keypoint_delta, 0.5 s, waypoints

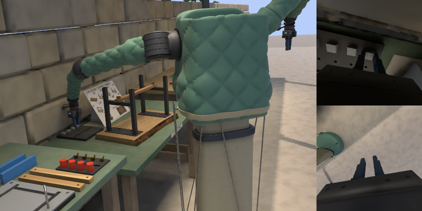R 865 269 2207, 0 100 0, 68 0 73, 22. L -641 737 2231, 0 100 0, 38 0 92, 24. Base. Camera 1491, -2 27 96, 100 6 0

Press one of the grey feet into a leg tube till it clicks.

R500500500 L514462488492499477509499521 B500500500
